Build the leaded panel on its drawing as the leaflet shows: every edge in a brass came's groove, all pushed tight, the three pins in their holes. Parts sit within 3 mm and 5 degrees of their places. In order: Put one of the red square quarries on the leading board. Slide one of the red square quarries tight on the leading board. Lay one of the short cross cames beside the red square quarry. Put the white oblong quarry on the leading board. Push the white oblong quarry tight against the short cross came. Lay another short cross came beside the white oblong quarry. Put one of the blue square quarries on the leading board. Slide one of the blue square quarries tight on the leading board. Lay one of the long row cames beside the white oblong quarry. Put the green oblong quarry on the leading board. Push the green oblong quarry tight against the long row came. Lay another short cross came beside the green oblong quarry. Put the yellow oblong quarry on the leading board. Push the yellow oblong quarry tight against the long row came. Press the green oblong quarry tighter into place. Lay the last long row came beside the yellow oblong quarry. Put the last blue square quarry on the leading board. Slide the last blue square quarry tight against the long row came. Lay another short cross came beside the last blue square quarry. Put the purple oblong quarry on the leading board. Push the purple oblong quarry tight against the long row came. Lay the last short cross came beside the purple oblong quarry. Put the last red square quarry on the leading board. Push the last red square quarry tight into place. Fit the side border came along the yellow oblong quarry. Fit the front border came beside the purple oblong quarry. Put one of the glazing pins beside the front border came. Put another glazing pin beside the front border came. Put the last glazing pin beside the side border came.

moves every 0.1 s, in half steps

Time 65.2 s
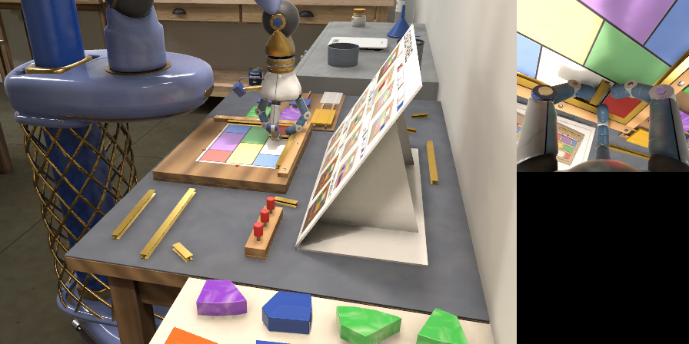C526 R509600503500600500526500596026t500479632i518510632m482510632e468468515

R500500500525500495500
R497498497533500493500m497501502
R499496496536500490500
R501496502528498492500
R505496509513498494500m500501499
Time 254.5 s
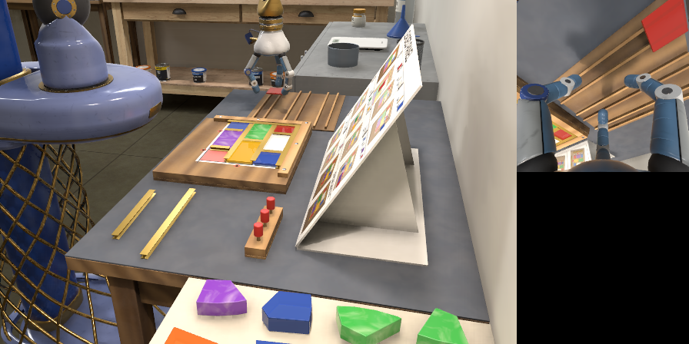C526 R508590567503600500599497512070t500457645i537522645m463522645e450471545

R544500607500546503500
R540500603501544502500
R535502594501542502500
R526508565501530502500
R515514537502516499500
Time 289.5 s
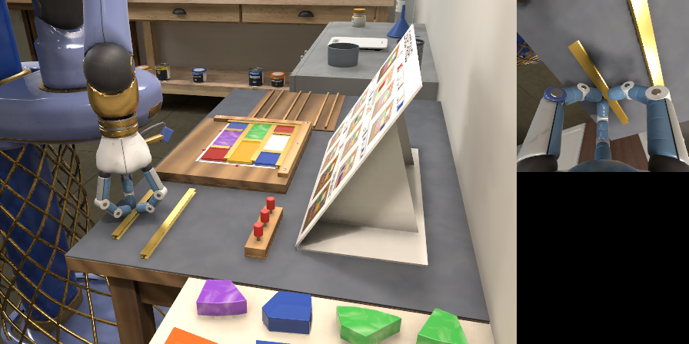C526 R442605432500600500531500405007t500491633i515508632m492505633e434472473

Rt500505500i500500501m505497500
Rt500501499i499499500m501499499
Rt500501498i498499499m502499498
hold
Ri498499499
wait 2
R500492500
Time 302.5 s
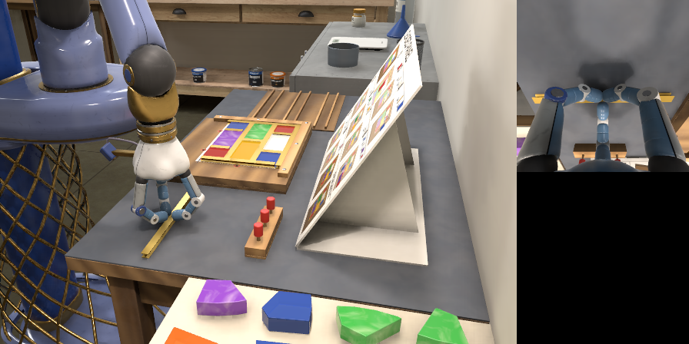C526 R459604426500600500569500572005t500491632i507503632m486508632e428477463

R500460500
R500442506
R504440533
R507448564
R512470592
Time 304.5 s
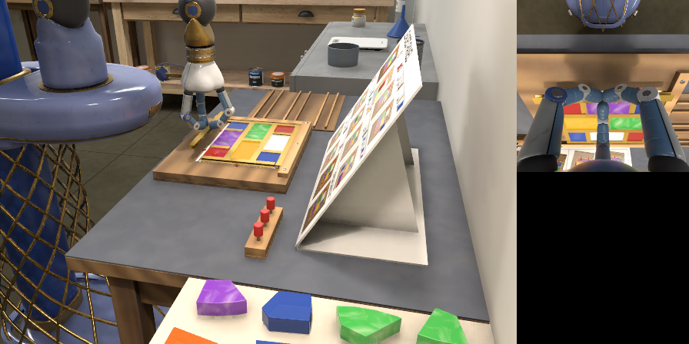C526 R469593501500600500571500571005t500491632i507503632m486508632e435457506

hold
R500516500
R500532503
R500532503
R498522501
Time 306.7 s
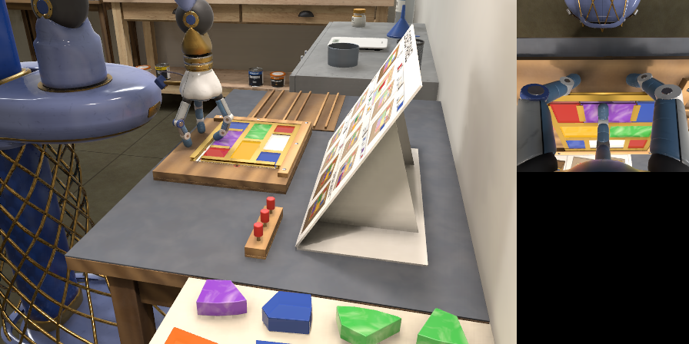C526 R468598501501600500571499571063t500456646i540524646m476515643e439459505

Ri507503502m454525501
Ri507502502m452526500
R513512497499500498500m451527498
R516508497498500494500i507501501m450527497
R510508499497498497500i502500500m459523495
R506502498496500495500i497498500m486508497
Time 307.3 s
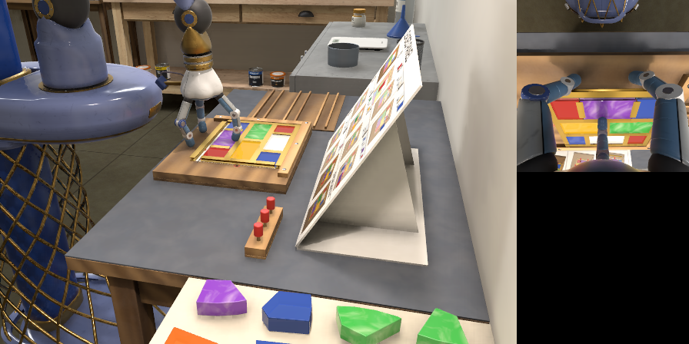C526 R469597501505600500570497571090t500456646i544525647m443532645e438458505

R510496497498500494500i496497500m491506499
R510494497496500493500i494497499m498502500
R503490497496500493500m522488503
R503488500496500493500m525486502
R503488500498500494500m520489501
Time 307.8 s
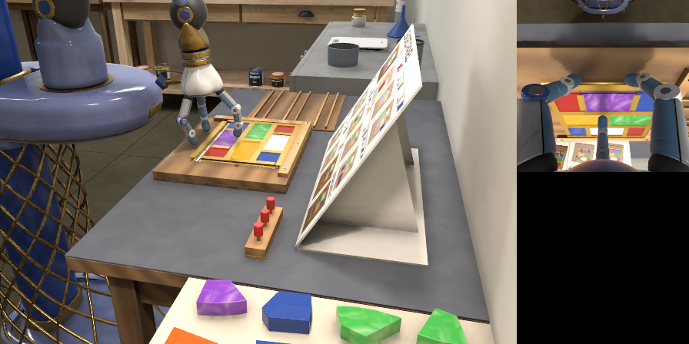C526 R471595500512599497570494571080t500456646i539522647m451528646e436457508

R503492500499500496500m511494500
R502496499500500497500
R500504500
R497512500
R504512499
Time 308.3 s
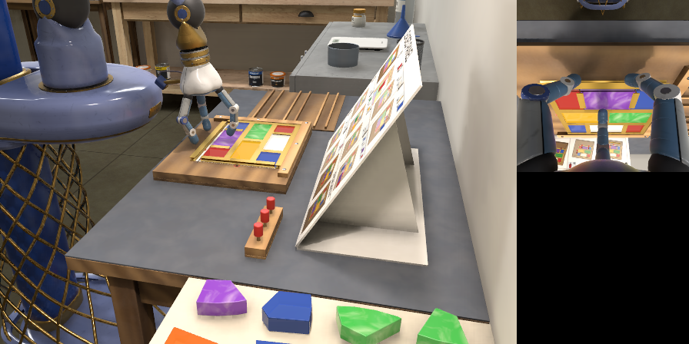C526 R471595500514599497570493571072t500456646i539522646m462522646e435457508

R515506496
R519502494
R520500496
R517500496
R513500497
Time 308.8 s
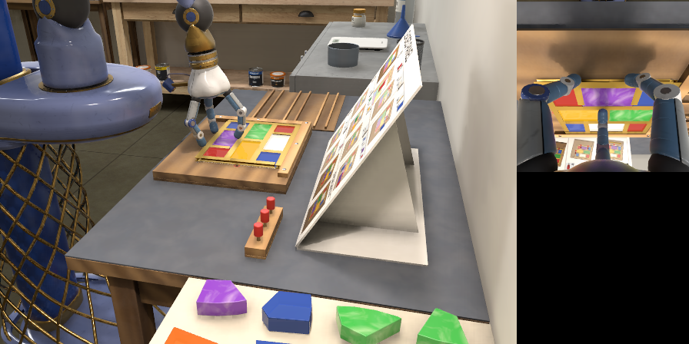C526 R476596499514599497570493571072t500456646i539522646m462522646e438458507

R509500498
hold
R499502498t500501500
R493502501
R487500503i499501500
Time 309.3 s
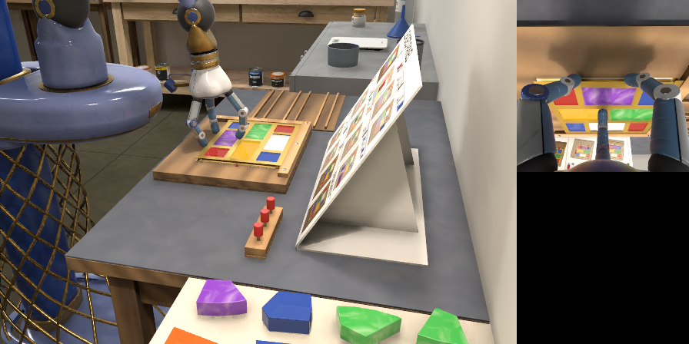C526 R476596499514599497570493571072t500456646i539522646m462522646e438458507

R485500504i499500500
R490490503
R497474500
R506464498
R515462496
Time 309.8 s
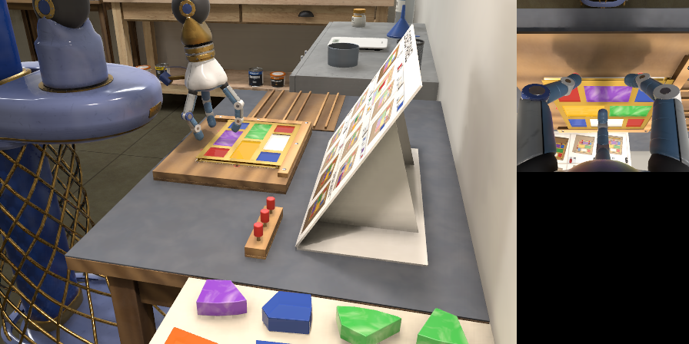C526 R474591499514599496570493571072t500456646i538522646m462522646e432455508

R513472497
R507488499
hold
hold
hold
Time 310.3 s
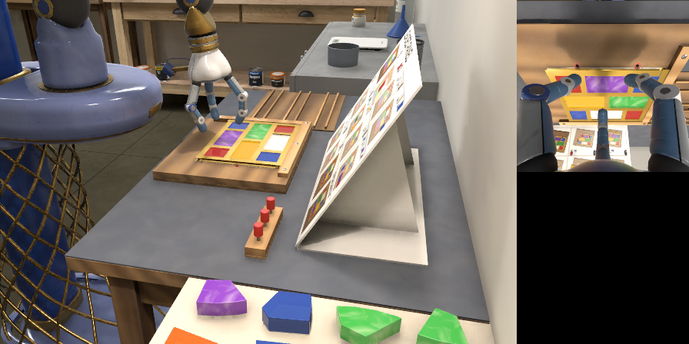C526 R476588499514599497570493571071t500456646i538522646m462522646e430454508

R506500482500502500500t500505494i495497493m505497493
R516500460501504502500t500509490i490494487m510494487
R527502435501506504500t500512488i490494488m510494488
R534504413501508504500t500511492i491495493m509495493e523522459
R538502402501510504500i491495497m509495497
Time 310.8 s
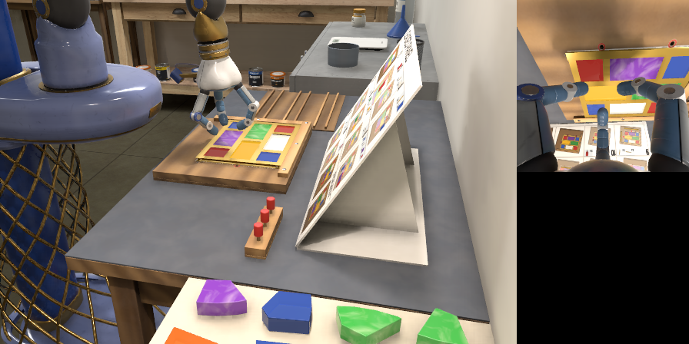C526 R482588483511599497574494567042t500471634i525515634m475514633e433457500

R540502398501510504500i494497499m506497499
R540502395501510504500t500503499i495497499m505497499
R538502397501510504500t500505500i497498500m503498500
R540502398501512504500t500506500
R541502397501512504500t500503499i498499499m502499499
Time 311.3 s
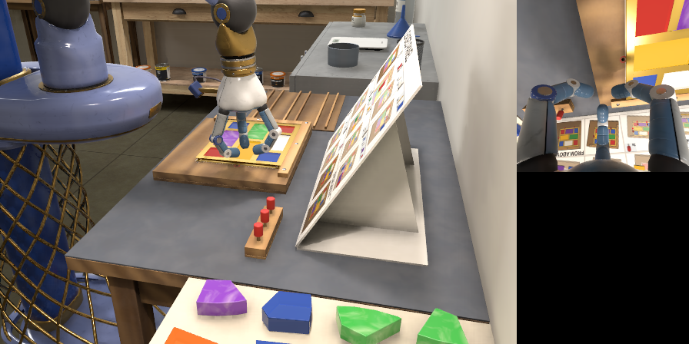C526 R493588454505600499581497559028t500478633i519511633m481511633e440467485

R541504397500510503500t500501500i499499500m501500500
R540504398500510503500t500500499i497498499m503499499
R538502402500510503500t500504498i494496497m506496497
R536502409500508503500t500501500i501500500m500500501
R526502431500506503500m498501501
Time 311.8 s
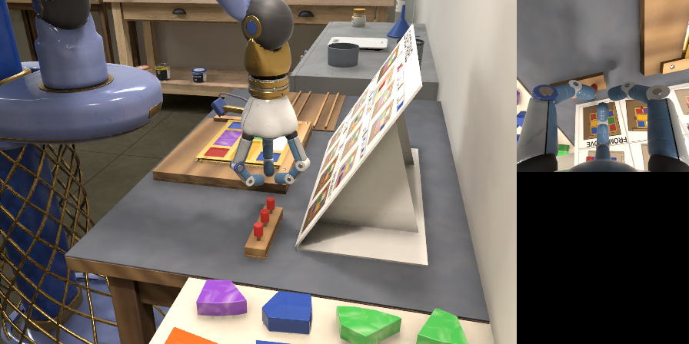C526 R503589427501600500586499552021t500480632i516509631m484509632e447484472

R516502455498504501500
R509500479
hold
hold
R495512504
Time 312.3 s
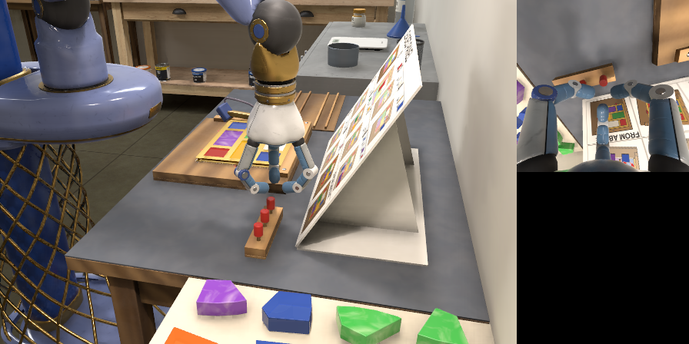C526 R504590423500600500586500551025t500479632i518510632m482510633e448489469

R490526506
R490530506
R495526504
R498524501
R498518501
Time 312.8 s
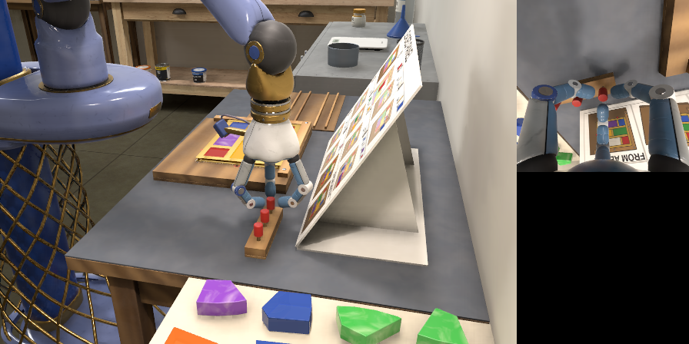C526 R502597424500600500586500551025t500479632i518510632m482510633e449491468

R498510501
hold
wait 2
Rt500505500i496498500m504498500
hold
Rt500505500i496498500m504498500
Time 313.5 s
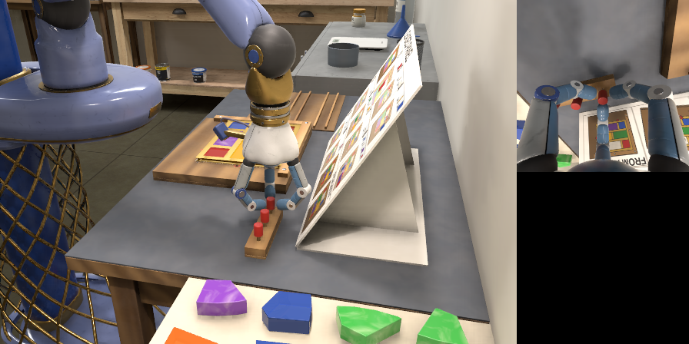C526 R502598424500600500586500551019t500483632i516509632m484509633e449491468

Rt500504500i496498500m504497500
Rt500504500i496498500m504497500
Rt500504500i496498500m504497500
Rt500502500i498499500m502499500
Rt500502498i496498497m504498497
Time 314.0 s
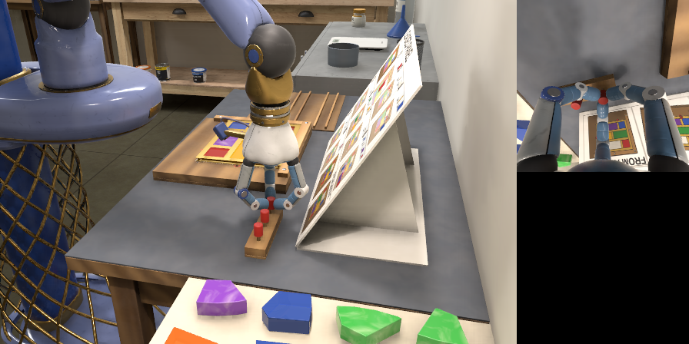C526 R502598424500600500586500551011t500487633i512507633m488507633e449491468

Rt500504496i492496494m508496493
Rt500507495i489494492m511494491
Ri490495493
Rt500506496m510495493
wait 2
R500486500
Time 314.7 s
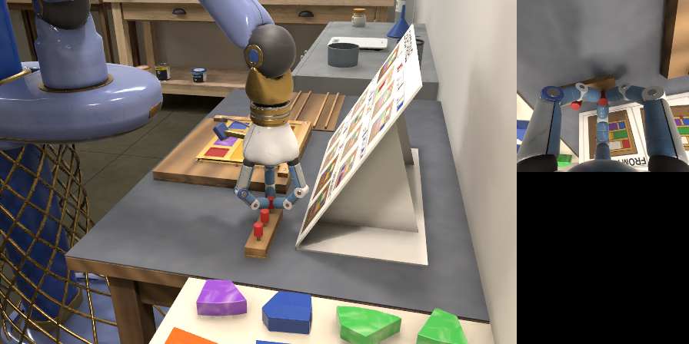C526 R502598424500600500586500551008t500488631i511506632m489506632e449491468

R500472500
R500456500
R496448508
R484458545
R470474588
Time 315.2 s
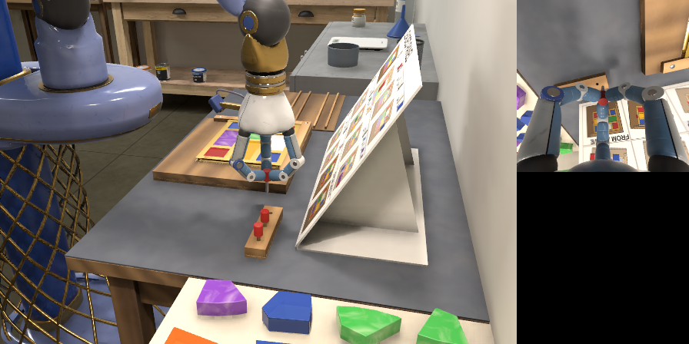C526 R500587431501600499586500551008t500488631i511506632m489506632e446482472

R463486608
R460496613
R459500616
R459498616
R458498617
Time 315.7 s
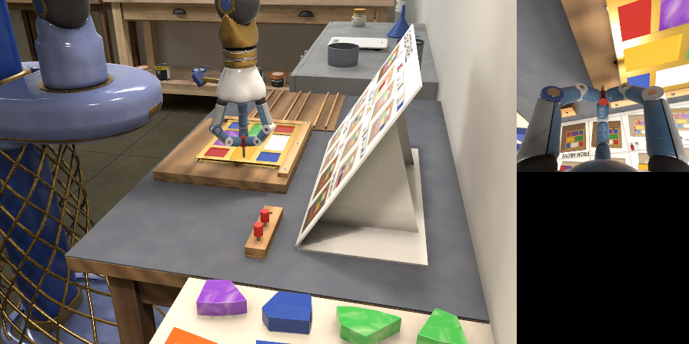C526 R490586463501600499586500551008t500488631i511506632m489506632e440466488

R459500616
R459500616
R459500616
R459500616
R459500616
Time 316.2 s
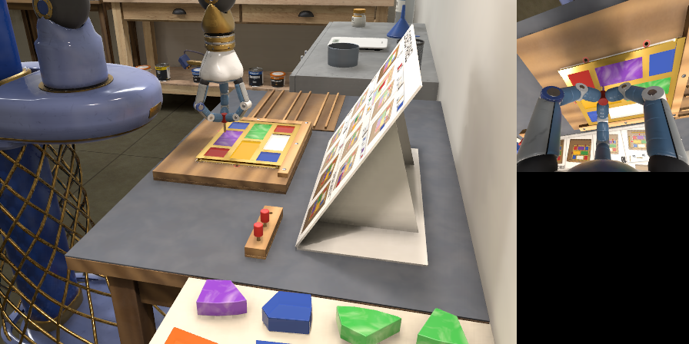C526 R479586495501600499586500551008t500488631i511506632m489506632e434457504

R460502613
R463506602
R476520565
R489532527
R498524507
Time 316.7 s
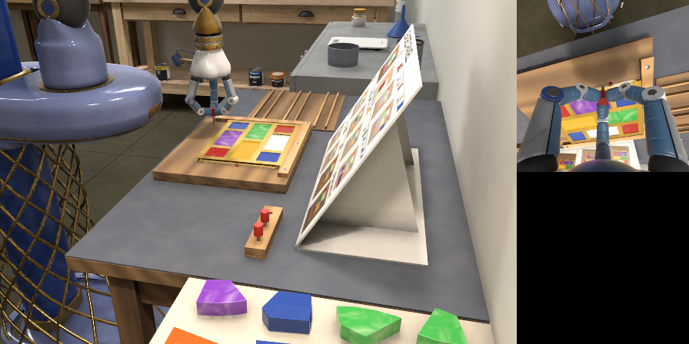C526 R472591513500600500586500551008t500488631i511506632m489506632e434455514

hold
R500500500
hold
R501502502
R508506506501500502500i491494493m509494494
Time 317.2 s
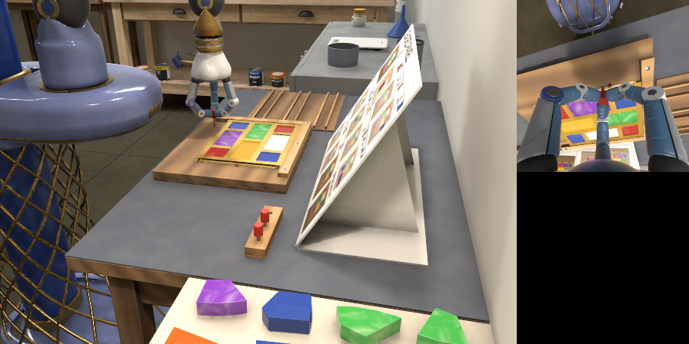C526 R472591514500600500586500551008t500488631i511506632m489506632e435456514

R513510510
R513510510503500500500
R511510509
R505510503
R503510500
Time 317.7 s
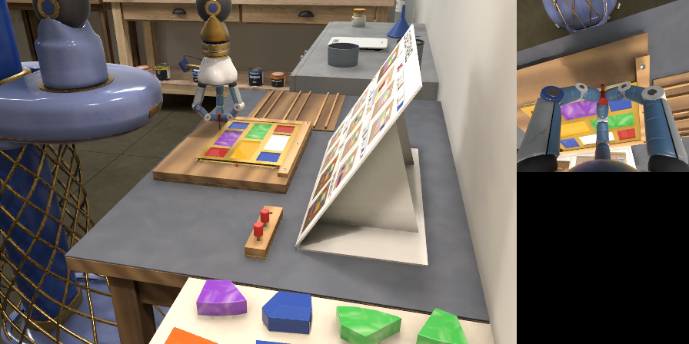C526 R475594516500600501586499551008t500488631i511506632m489506632e440458514

R500506500
hold
hold
hold
R500504500
R499510498
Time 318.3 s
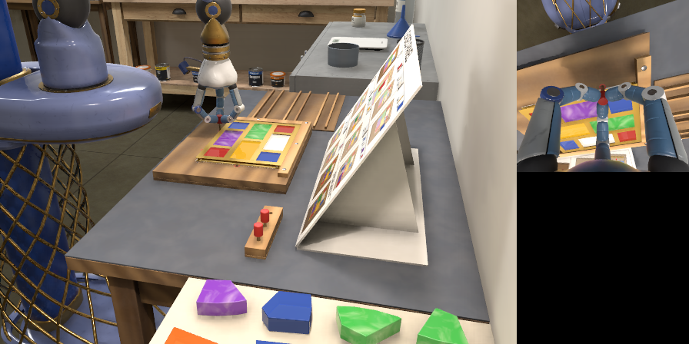C526 R475596516500600502586499551008t500488631i511506632m489506632e441459513

R500514500
R500514500
R500508500
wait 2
Rt500503498i495497497m505497497
Rt500500499i499500500m501500500
Rt500499500i501500500m499500500
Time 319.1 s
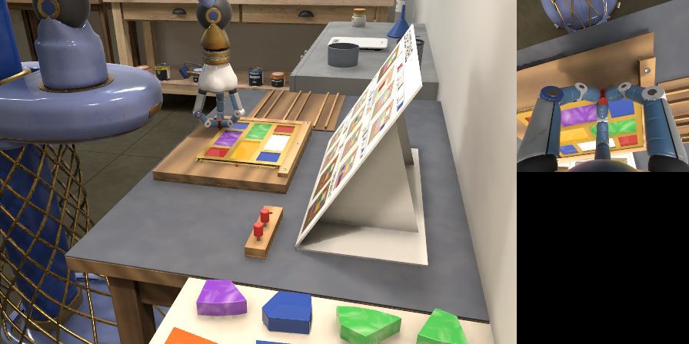C526 R475598516500600502586499551011t500486632i512506632m488506632e443461513

Rt500498500i501501500m499501500
Rt500498500i502501500m498501500
Rt500497500i502502500m498502500
Rt500495500i504503500m495503500
hold
hold
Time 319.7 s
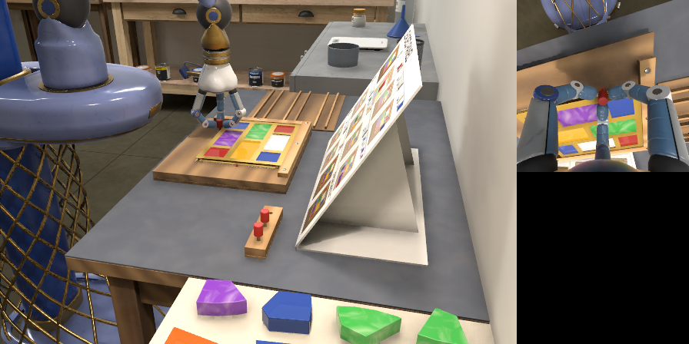C526 R475598516500600502586499551021t500481632i516509632m484509632e443461513

Rt500499501
hold
hold
R500498500m500501500
R500484500t500499500i501501501m499501501
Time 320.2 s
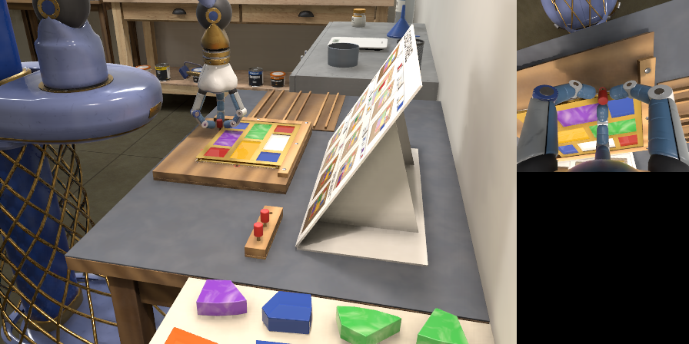C526 R475598516500600502586499551023t500480633i517510632m483510632e443461513

R500468494
R505462472m499500500
R515466443
R524480414
R527494393
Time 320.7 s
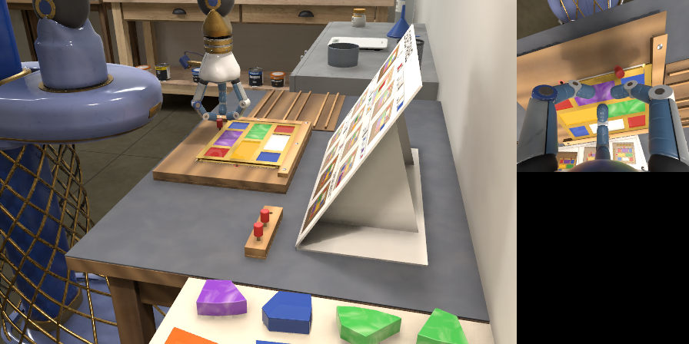C526 R478590504500600502586499551025t500479633i518510633m482510633e436457507

R531500385
R532500383
R532500383497502500500
R531500385
R529500383
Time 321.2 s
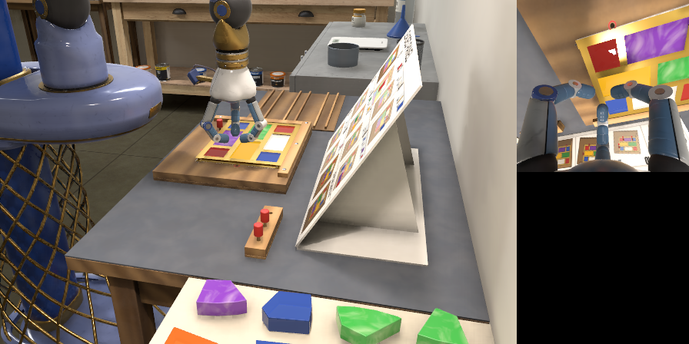C526 R487590471499600501587500550025t500479633i518510633m482510633e439464491

R529500383
R532500383
R532500383
R531500385497500497500
R531498385
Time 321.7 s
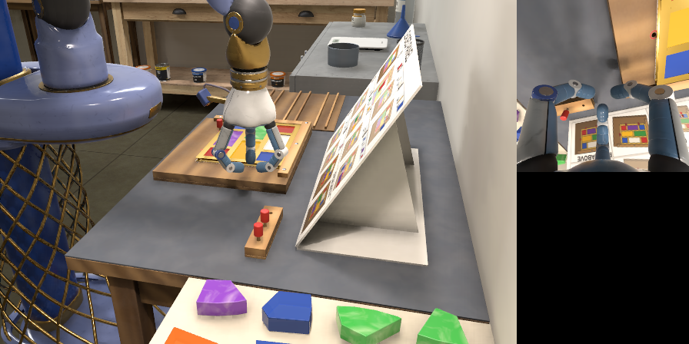C526 R495589439500600501587500550025t500479633i518510633m482510633e443477475

R530498388
R529500394
R522502418
R515502450
R509500477
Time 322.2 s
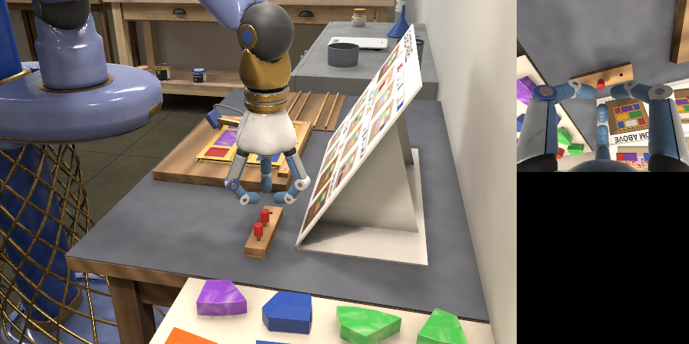C526 R501589414500600501587500550025t500479633i518510633m482510633e446493463

hold
hold
hold
R495512504
R492526506
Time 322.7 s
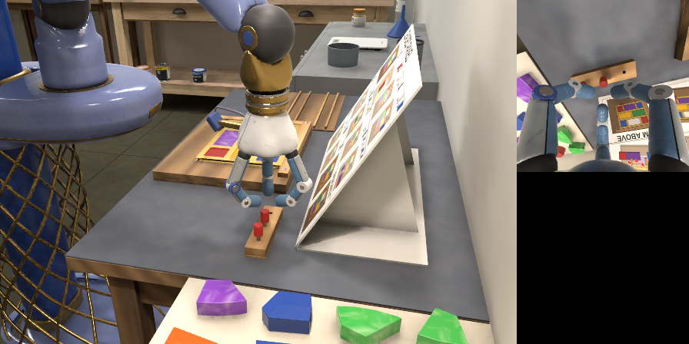C526 R501590414500600500587500550025t500479633i518510633m482510633e446494463

R494528505
R497526503
R497524503
R498518501
R500510500
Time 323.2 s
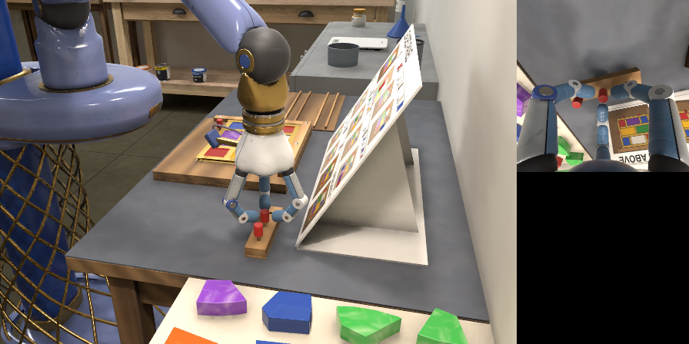C526 R500597415500600500587500550025t500479633i518510633m482510633e447496462

hold
hold
hold
Rt500505500i495497500m504498500
hold
Rt500505500m504498500
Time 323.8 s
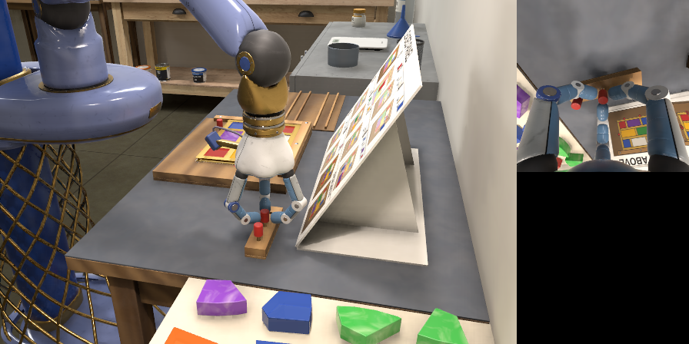C526 R500598414500600500587500550017t500483633i514508633m485509633e447496462

Rt500504500i495497500m505498500
Rt500504500i495497500m504498500
Rt500504500i495497500m504498500
Rt500500499i498499498m502499499
Rt500503497i494496495m506497496
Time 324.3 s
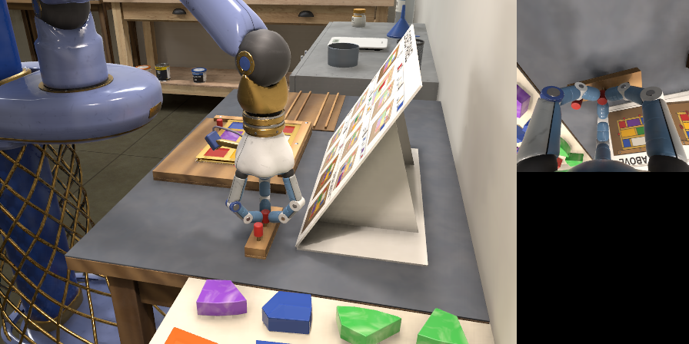C526 R500598414500600500587500550011t500486633i511506633m488507633e447496462

Rt500506494i491494491m510494492
Rt500508495i490494492m510494492
Rt500507496
hold
hold
R500486500
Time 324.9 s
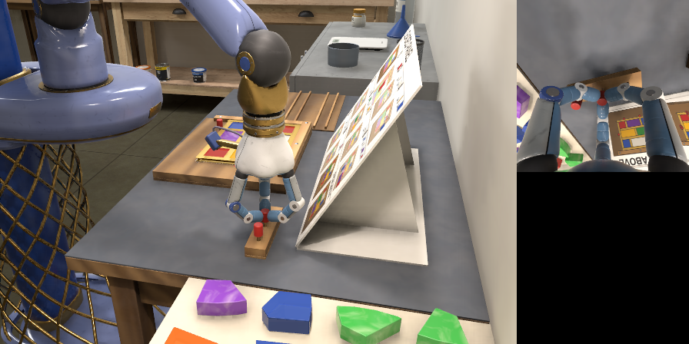C526 R500598415500600500587500550008t500487632i510506632m489506632e447496462

R500472500
R498456501
R496448508
R479458544t500505497i492495494m507496495
R459474582t500504497i493496495m506496496
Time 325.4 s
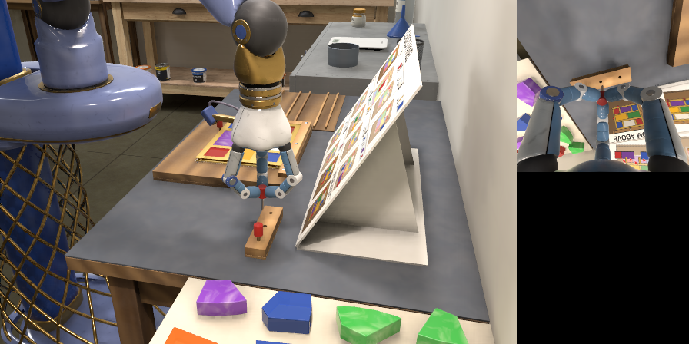C526 R498588419501600500587499550008t500487632i510506632m489506632e444487466

R449486604
R446494609t500505497i492495494m508496495
R446498609t500506496i491495493m509495494e476434562
R444500610t500507496i490495493e478442561
R445500612e474450556
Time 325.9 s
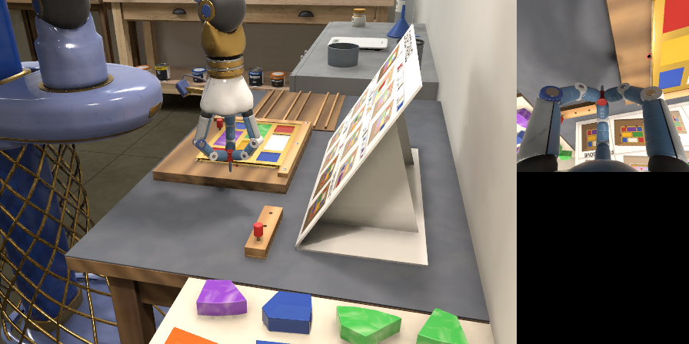C526 R484586448501600499587499550008t500487632i510506632m489506632e436466482

R444500610
R444500610
R447498611
R449500606
R451506597
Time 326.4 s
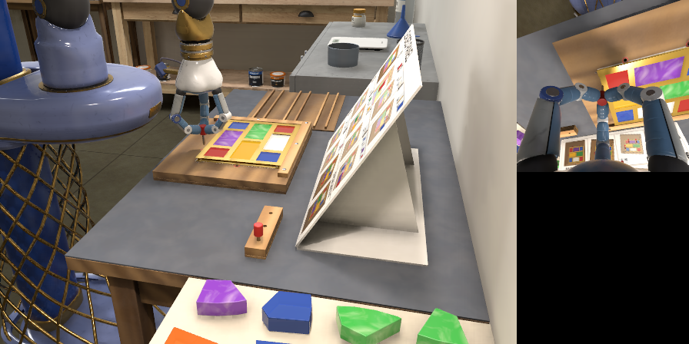C526 R469586478501600499587499550008t500487632i510506632m489506632e428455498

R468522564
R486534527501500502500
R497524505t500505497i492495494m507495495
Rt500504498i494496496m506496496
R500500500
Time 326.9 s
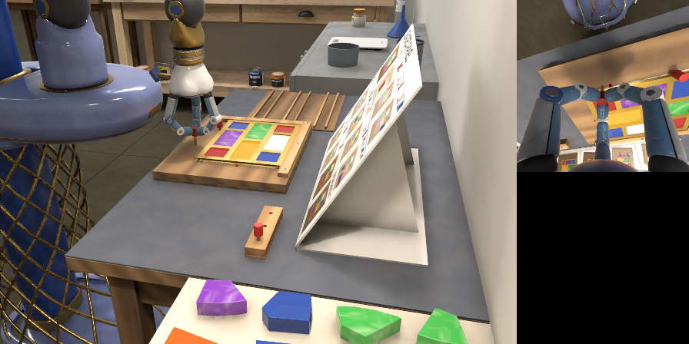C526 R465591487501600500587500550008t500487632i510506632m489506632e430456500

hold
hold
hold
R508504506498500501500
R516510513
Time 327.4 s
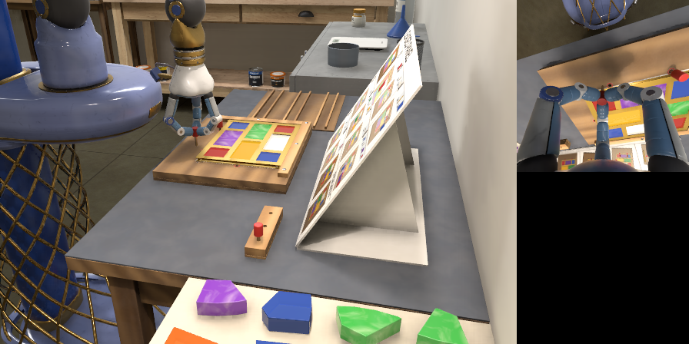C526 R466591487500600500587500550009t500487632i510506632m489506632e431456500

R518512511497500500500
R514510507497500500500
R507510505
R501510502
hold
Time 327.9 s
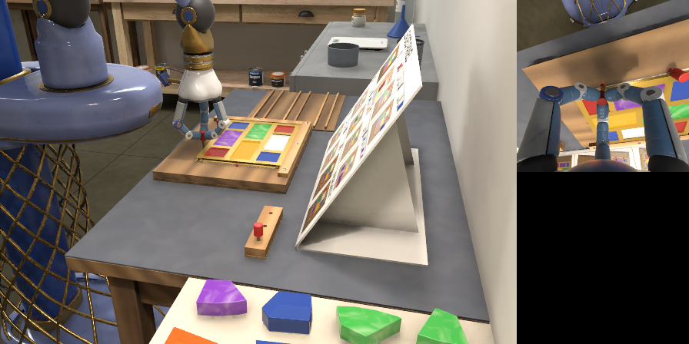C526 R468595489500600498587501550009t500487632i510506632m489506632e436458501

hold
R500500500
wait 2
R500506500
R500510500
R500512500
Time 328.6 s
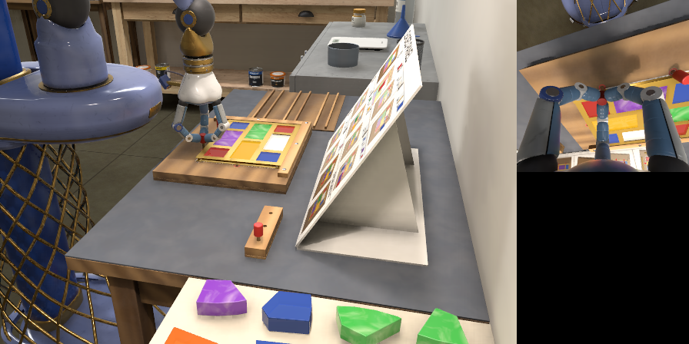C526 R468596489500600498587501550009t500487632i510506632m489506632e437459501

R499514498
hold
R500502500
Rt500505497i493495495
Ri494496495
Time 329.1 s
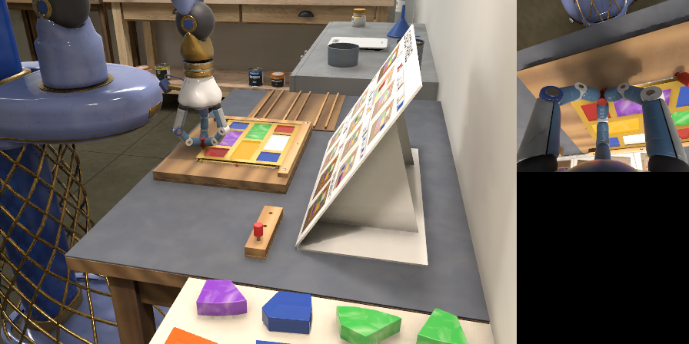C526 R468598489500600498587501550009t500487632i510505632m489506632e439460500

Rt500503498i495497497m504497497
Rt500501499i498499499m502499499
Rt500499500i501500500m499500500
Rt500499500i501501500m499501500
Rt500498500i502501500m499501500
Rt500498500i502501500m498501500
Rt500495500i506503500m495503500
